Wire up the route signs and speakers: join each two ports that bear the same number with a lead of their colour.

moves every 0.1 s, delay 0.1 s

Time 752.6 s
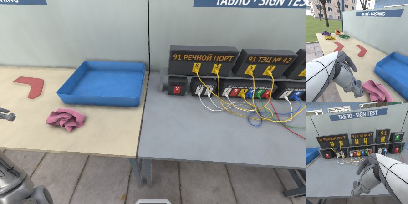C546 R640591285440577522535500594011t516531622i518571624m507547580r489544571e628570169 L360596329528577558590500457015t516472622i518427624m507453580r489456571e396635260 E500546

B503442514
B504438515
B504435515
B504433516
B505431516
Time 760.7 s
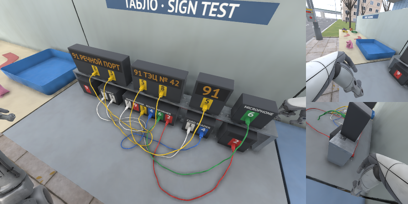C546 R656620334515598489421519558012t517538625i517585629m507547592r489543576e652574244 L360596328528577558590500457015t516472622i518427624m507453580r489456571e398635259 E500546

Rt512558477i509556477m499607515r492601534
Ri509524485m501588480r492602496
Ri506510491m501541475r498562475
Rt501505495i504505494
Rt501502497r501505494
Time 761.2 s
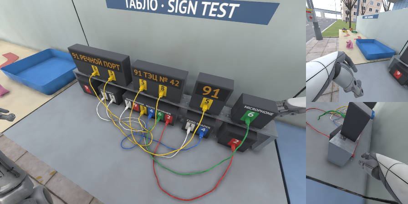C546 R656620334515598489421519558039t530603603i528651608m505664612r481654608e652574244 L360596328528577558590500457015t516472622i518427624m507453580r489456571e398635259 E500546

R496502501501498500500m500501499
R491508504503496500500
R485517507505493500500t500501500
R479524510507490500500t500502499
R475528512508488500500t500499501
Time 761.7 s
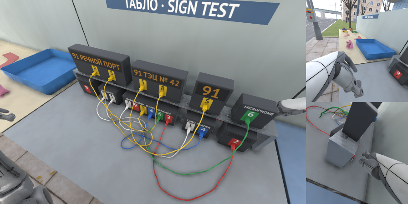C546 R651626337516599495416516552039t530605601i529655604m505666610r481656605e651577244 L360596328528577558590500457015t516472622i518427624m507453580r489456571e398635259 E500546

R475529513508488500500t500499500
R474530513508488500500t501502497
R475529513509488500500t501505495
R478527511508489500500t500501500
R482523509506492500500t500501499
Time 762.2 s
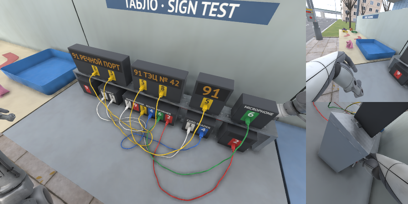C546 R639642345515598513407510534037t531607598i529655604m505666610r481656605e646590247 L360596328528577558590500457015t516472622i518427624m507453580r489456571e398635258 E500546

R488519505504495500500t499497503
R494516502503497500500
R498513500
R499512499
R499509499
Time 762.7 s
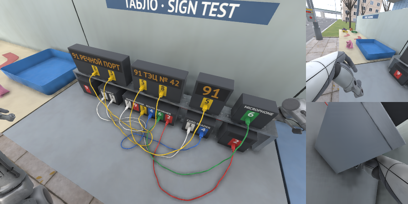C546 R634651348514597519404508528039t530604601i529655604m505666610r481656605e642597249 L360596328528577558590500457015t516472622i518427624m507453580r489456571e398635259 E500546

Rt500501499
R500501499t500501500
hold
Rt500499502
R504499500t499497504
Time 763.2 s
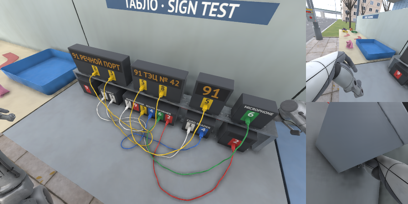C546 R634653348514597519404508528037t531607598i529655604m505666610r481656605e642598249 L360596328528577558590500457015t516472622i518427624m507453580r489456571e398635259 E500546

R512499501t499498503
R519499502t499498502
R523499502
R524499501
R524499502
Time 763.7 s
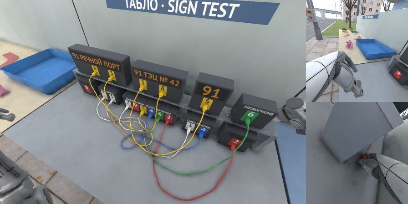C546 R643653349514597519404508528040t530604602i529655604m504666610r481656605e642597251 L360596328528577558590500457015t516472622i518427624m507453580r489456571e398635258 E500546

R523498502
R522498502
R517493501
R508484500t500501500
R502472496498502499500
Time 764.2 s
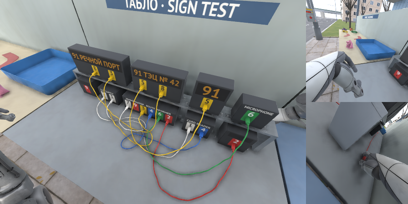C546 R654652350514597519404508528040t530604602i529655604m504666610r481656605e642594255 L360596328528577558590500457015t516472622i518427624m507453580r489456571e398635258 E500546

R500463490495506500500
R501460484493511500500
R502461480491514500500e514473484
R502462478489515500500e513471486
R502462477489515501500
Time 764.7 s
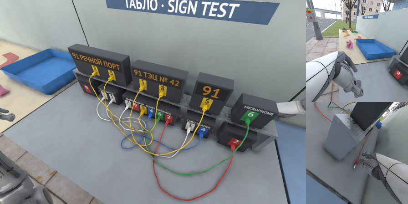C546 R655633343516599505410512543039t530605601i529655604m504666610r481656605e648584250 L360596328528577558590500457015t516472622i518427624m507453580r489456571e398635259 E500546

R502467480491513501500
R501475484493510500500
R500485490495507500500
R500493496
hold
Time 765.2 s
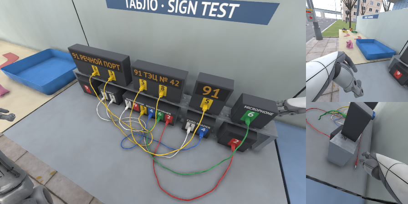C546 R656620334515598489420519557039t530605601i529655604m504666610r481656605e652573244 L360596328528577558590500457015t516472622i518427624m507453580r489456571e398635259 E500546

R499499499
hold
Rt500497503i499499503m500499501
Rt494478520i495493509m499475519r500491509
Rt487442534i491478520m499424523r502448525
Rt482407530i489467524m501392488r506402505
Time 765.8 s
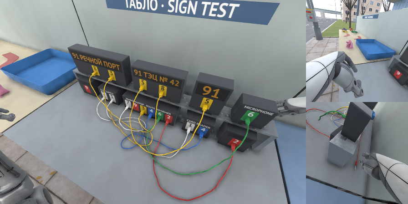C546 R656620334515598489420519557041t529600607i528653607m504660616r481654607e652572244 L360596328528577558590500457015t516472622i518427624m507453580r489456571e398635259 E500546

Rt484408513i492469519m503412455r508403462
Ri496479510m502459453r506442443
hold
Rt499490498m501498492
Rm500499494r500500496
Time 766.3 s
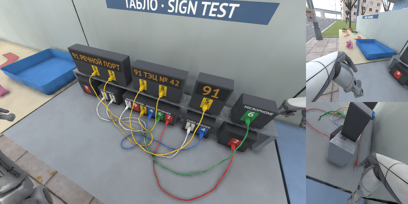C546 R656620334515598489420519557071t509493634i516613634m506548586r489543575e652572244 L360596328528577558590500457015t516472622i518427624m507453580r489456571e398635259 E500546

Rt501505500i500497501
Rt502510501i500493501
Rt502511500i500491501
Rt502510500i500490500
Rt502510498i500490500
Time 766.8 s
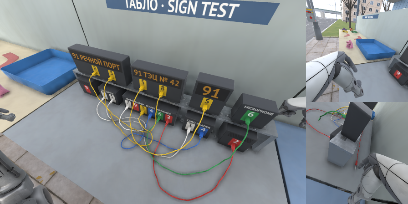C546 R656620334515598489420519557060t510500634i516605636m506547580r489543571e652572244 L360596328528577558590500457015t516472622i518427624m507453580r489456571e398635259 E500546

Rt502511494i500490497
Rt503511491i500490493
Rt503510490i500490490
Rt502510494i500490491
Rt502509497i501490495
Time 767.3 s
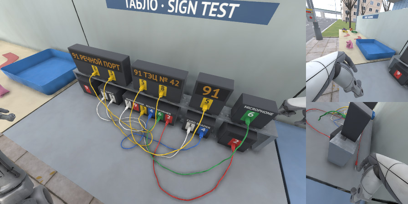C546 R656620334515598489420519557034t514517625i517587629m506547580r489543571e652572244 L360596328528577558590500457015t516472622i518427624m507453580r489456571e398635259 E500546

Ri501490498
Ri500494500
Rt500502500i500495500
Rt500503500
Rt499498500i501495499
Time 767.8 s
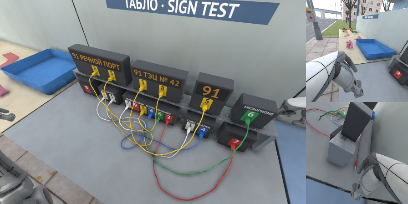C546 R656620334515598489420519557019t516526622i517575624m506547580r489543571e652572244 L360596328528577558590500457015t516472622i518427624m507453580r489456571e398635259 E500546

Rt500509498i502486495m500501498r500501498
Rt500502500i500500499m500501500r500501500
Ri499504501r500500501
hold
hold
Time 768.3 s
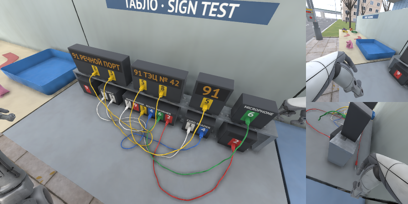C546 R656620334515598489420519557013t516530622i518570622m507547580r489544571e652572244 L360596328528577558590500457015t516472622i518427624m507453580r489456571e398635259 E500546

hold
R496503503499504504500
R491508507497509508500
R486514512496515512500
R483517516495518515500
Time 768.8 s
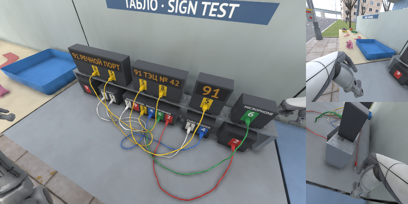C546 R654622336509599486423515561015t516529622i518573624m507547580r489543572e652574246 L360596328528577558590500457015t516472622i518427624m507453580r489456571e398635259 E500546

R482519517495520516500
R481519517495520516500
R481520516495520517500
R481520516495520517500
R482520515495520516500
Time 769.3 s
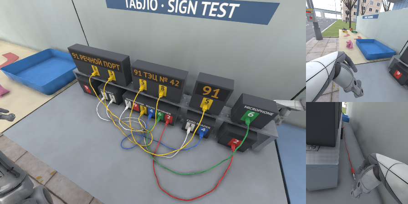C546 R643632345474594480446503584015t516529622i518573624m507547580r489544572e647585252 L360596328528577558590500457015t516472622i518427624m507453580r489456571e398635258 E500546

R483519514495519515500
R486515511497515513500
R489510507498511509500
R494505503499506504500
R497501500500502501500
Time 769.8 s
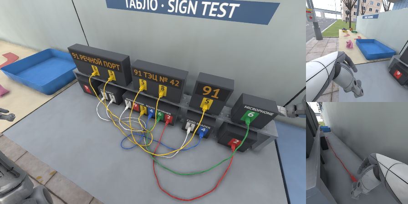C546 R634641352445582485473500596015t516529622i518573624m507547580r489544572e642595254 L360596328528577558590500457015t516472622i518427624m507453580r489456571e398635258 E500546

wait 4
R500498499
hold
hold
hold
R496505501
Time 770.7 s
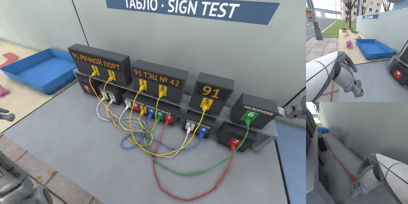C546 R634642352444582485475500597015t516529622i518573624m507547580r489544572e642596254 L360596328528577558590500457015t516472622i518427624m507453580r489456571e398635258 E500546

R492513503
R491517504
R492518503500501500500
R494516502
R496513500
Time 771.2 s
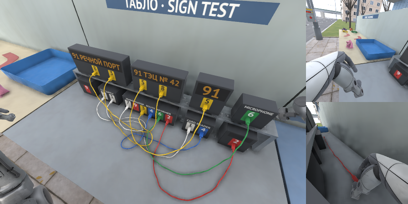C546 R631648354444582486475500597015t516529622i518573624m507547580r489544572e639599255 L360596328528577558590500457015t516472622i518427624m507453580r489456571e398635258 E500546

R497507500
hold
R499503499t500503501i500497501
Rt500504501i500496501
hold
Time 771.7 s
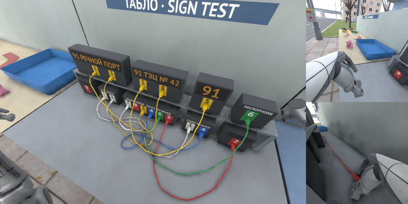C546 R630651355444582486476500597014t516529621i518572623m507547580r489544572e638601257 L360596328528577558590500457015t516472622i518427624m507453580r489456571e398635259 E500546

Rt501504500i501495500
Rt501504500i501495500
hold
Rt500503501i500495501
Rt500504499i500495498r500500499
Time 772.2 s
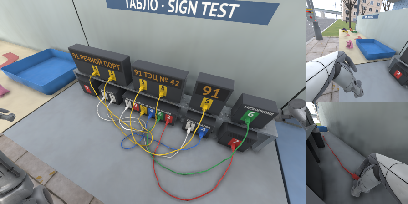C546 R630651355444582486476500597006t517534621i519566623m507547580r489544572e638601256 L360596328528577558590500457015t516472622i518427624m507453580r489456571e398635259 E500546

Rt502516494i503484491m500500497r500500497
Rt503528487i506475482
Rt503530486i506473481m500500497r500500497
Rt503528487m500500497r500500497
Rt503527488m500500497r500500497
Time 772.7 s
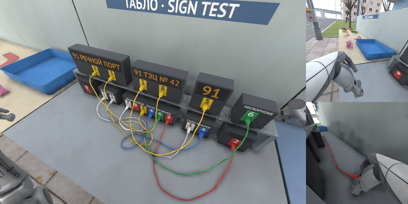C546 R630652355444582486476500597000t518539619i519562622m507547577r489544569e638601256 L360596328528577558590500457015t516472622i518427624m507453580r489456571e398635259 E500546

Rt503527488m500500497r500500497
Rt503527488m500500497r500501497
R501495498t502527488m500500497r500501497
R505487496t502527488m500500497r500501497
R510479494t502525489i505475484m500500497r500501497
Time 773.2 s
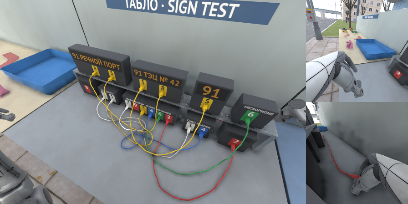C546 R630651354444582486476500597000t518539620i519562622m507547572r489544564e638601256 L360596328528577558590500457015t516472622i518427624m507453580r489456571e398635259 E500546

R513474492500501500500t501520492i504479488m500500497r500501497
R516472489500503500500t500515495i503484491m500500497r500501497
R522472485500507500500t500510497i502488494m500501497r500501498
R528474481500510500500t500510497r499502499
R531474479500511500500t500511497m500501500r500501500
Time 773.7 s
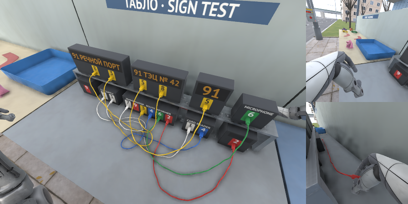C546 R638639350444582489481500598000t518539620i521562623m507548567r489546559e643594249 L360596328528577558590500457015t516472622i518427624m507453580r489456571e398635258 E500546

R529475477500512500500t500511497r500500501e512481469
R523477473500512500500t500511496
R515479466500513501500t501513495i501486492
R505481457500514501500t501513495
R498482450500514500500t501516494i502483491
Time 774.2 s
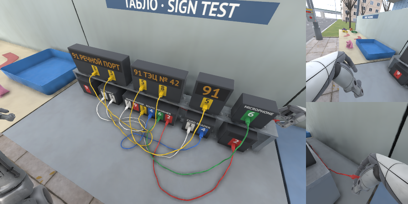C546 R652627337443582502503500600001t518538621i520562623m507549567r489547560e649585230 L360595328528577558590500457015t516472622i518427624m507453580r489456571e398634259 E500546

R493484449500514500500t501520492i504481488
R492487456500511501500t502523490i504478486
R493491468500508501500t502525488i501476483
R495495481500505501500t503528486i505473481
Rt503528486
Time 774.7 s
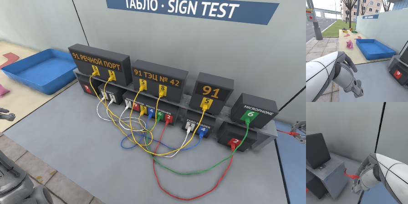C546 R650619316445582515526500597000t518539621i519562622m507549567r489547560e645580200 L360595328528577558590500457015t516472622i518427624m507453580r489456571e398635259 E500546

R499499497t503529486i506472481
Rt502525489i505476485
Rt502520493i504480489m500501498r500501499
Rt501515495i503485492
Rt501513496i502487493m500500499
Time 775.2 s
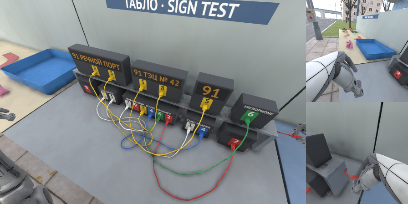C546 R649619313444582516527500596000t518539621i519562623m507549567r489547560e644580197 L360595328528577558590500457015t516472622i518427624m507453580r489456571e398635259 E500546

R499500499t501513496m500499501
Rt501513495r500499501
R499500499t501513495
Rt501514495m500500501
Rt501513495
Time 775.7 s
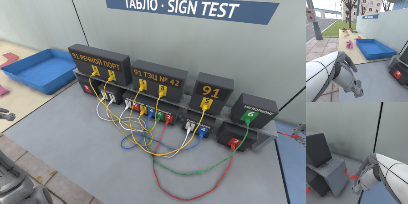C546 R649619313444582516527500596001t518538622i519562623m507549567r489547560e644580197 L360595328528577558590500457015t516472622i518427624m507453580r489456571e398635259 E500546

Rt501513495
Rt501514495 B498506494
Rt501514495 B495516484
Rt501513495 B491529473
Rt501513495 B488540463
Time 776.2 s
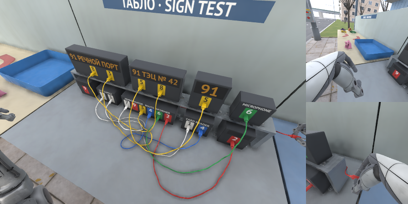C546 R648620313444581516527500596001t518538622i519562623m507549567r489546560e644580198 L359595328528577558590500457015t516472622i518427624m507453580r489456571e397634258 E500546

Rt501514495 B485549454
Rt501514495 B483556447
Rt501514495 B482561443
Rt501514494 B482564441
Rt501514494 B483563441
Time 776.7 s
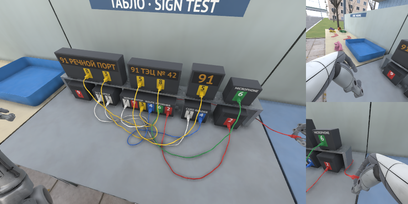C546 R649619313444582516527500596001t518538622i519562623m507549567r489546560e647580202 L359595328528577558590500457015t516472622i518427624m507453580r489456571e400635258 E500546

Rt501514494 B483560443
Rt501513495 B484555448
Rt501513495 B486547456
Rt501513495 B489537465
Rt501514495 B492526475
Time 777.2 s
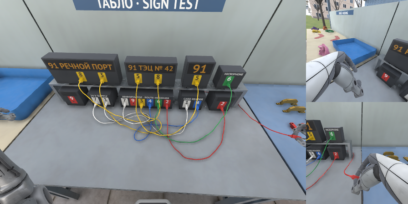C545 R649619314445582516527500596001t518538621i519562623m507549567r489546560e647581200 L360596329528577558590500457015t516472622i518427624m507453580r489456571e400635259 E500546

Rt501514495 B496514486
Rt500514495
Rt500514495
Rt500514495
Rt500514494
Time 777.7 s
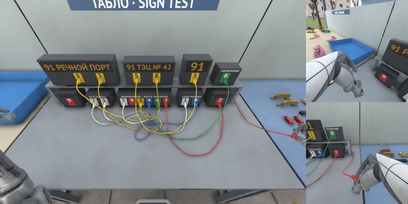C546 R649620313444582516527500596001t518538622i519562623m507549567r489546560e643581197 L360595328528577558590500457015t516472622i518427624m507453580r489456571e398634259 E500546

Rt500514494
Rt500514494
Rt500514495
Rt500513495
Rt500513495
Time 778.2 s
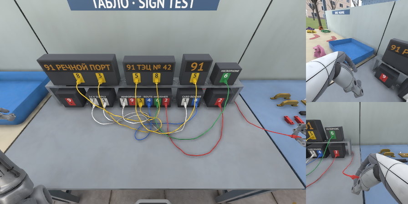C546 R649619313444582516527500596001t518538621i519562623m507549567r489546560e644581197 L360596328528577558590500457015t516472622i518427624m507453580r489456571e398635259 E500546

Rt500514495
Rt500514495
Rt500514495e495517503
Rt500514494e489533507
Rt500514494e486540510
Rt500514494e486537512
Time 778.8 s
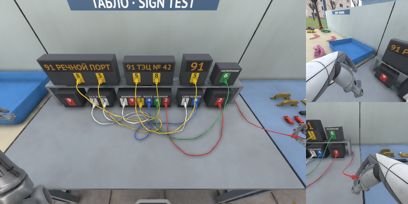C546 R649619313444582516527500596001t518538622i519562623m507549567r489546560e642587198 L360595328528577558590500457015t516472622i518427624m507453580r489456571e398634259 E500546

Rt500514495
Rt500513495
Rt500513495
Rt500514495
Rt500514495
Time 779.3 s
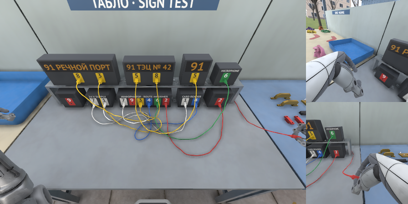C546 R649619313444582516527500596001t518538621i519562623m507549567r489546560e638597201 L360595328528577558590500457015t516472622i518427624m507453580r489456571e398634259 E500546

R499500499500501500500t500514495
R496502498500506500500t500514494e493508495
R492506497500512500500t500514494
R487511496501521500500t500514494
R484514495501527501500t500517493i503484491
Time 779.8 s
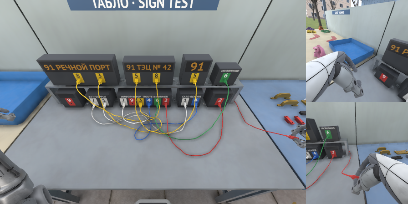C546 R647622313447582522539500592001t518538621i519562623m507549567r489546560e635600199 L360595328528577558590500457015t516472622i518427624m507453580r489456571e398635259 E500546

R480516495502531501500t500515494i503485492e456544486
R479517496502532501500t500518493i502482490e446554497
R479517497501533501500t500521491i500480488e439558508
R479517497501533501500t501524489i503477485
R479517497501533500500t502527487i503475483
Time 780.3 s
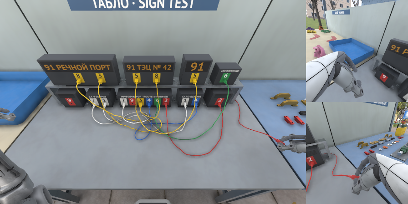C546 R639631312467580550583500556000t518539621i521561623m507549567r489546560e612622194 L360596329528577558590500457015t516472622i518427624m507453580r489456571e398634259 E500546

R479518498501532500500t503530484i505472480
R482518498500528501500t502530484
R485518499500521501500t503531484i506471480e457518518
R491518500500513500500t503531484e482505502
R496518499500507500500t503529485i506473481e499498492
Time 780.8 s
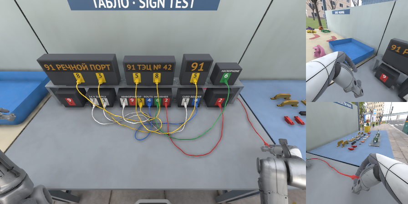C546 R631639312494579561599500510000t518539621i519561623m507549567r489546560e579642206 L360596328528577558590500457015t516472622i518427624m507453580r489456571e399634259 E500546

R499519499t502524489i505477486m500500499r500501499e507494487
R500520499t501519492i504482490m500501498r500501498e510493486
R501519499t500514494i503486493r500501499e506495489
R500516499t500514494m500501500e505496491
R500510499t500514495m500499501r500500501e504496494
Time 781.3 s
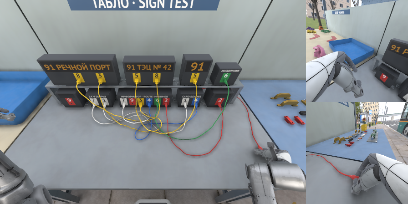C546 R630649312496579561600500506001t518539621i520562623m507550566r489547559e580640201 L360596328528577558590500457015t516472622i518427624m507453580r489456571e398634259 E500546

Rt500511496i501489495m500499501e503498498
Rt500504499i499496498m500500499
Rt500499500i499500500m500501499r500500499
Ri499501500
Rt500499500
